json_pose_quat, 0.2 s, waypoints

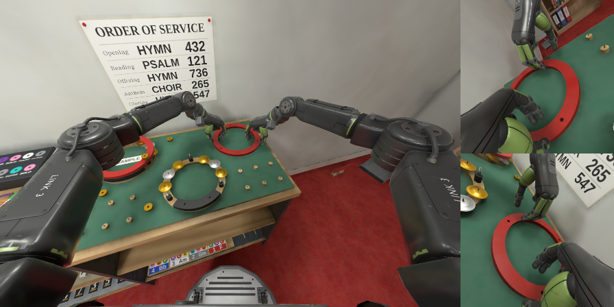R 632 -114 59, 1 1 -100, 61 79 1, 48, tips 15 15 124, 23 78 125, 7 79 125, -10 40 66, -21 39 59. L 643 64 58, -1 1 -100, -46 89 1, 28, tips 15 -25 124, 24 -68 125, 7 -68 125, -10 -41 66, -22 -39 60. Base. Head 0 46. Camera 105 0 515, 70 0 -72, 0 -100 0
{"right": {"position": [0.632, -0.114, 0.059], "rotation": [0.002, 0.323, 0.946, 0.005], "gripper": 0.048, "thumb": [0.015, 0.015, 0.124], "index": [0.023, 0.078, 0.125], "middle": [0.007, 0.079, 0.125], "ring": [-0.010, 0.040, 0.066], "little": [-0.021, 0.039, 0.059]}, "left": {"position": [0.643, 0.064, 0.058], "rotation": [0.002, 0.236, -0.972, -0.004], "gripper": 0.028, "thumb": [0.015, -0.025, 0.124], "index": [0.024, -0.068, 0.125], "middle": [0.007, -0.068, 0.125], "ring": [-0.010, -0.041, 0.066], "little": [-0.022, -0.039, 0.060]}, "base": [0.000, 0.000, 0.000], "head": [0.001, 0.799]}

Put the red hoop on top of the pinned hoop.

{"right": {"position": [0.632, -0.112, 0.059], "index": [0.023, 0.079, 0.125], "ring": [-0.010, 0.040, 0.065]}, "left": {"position": [0.643, 0.064, 0.057], "little": [-0.021, -0.039, 0.060]}}
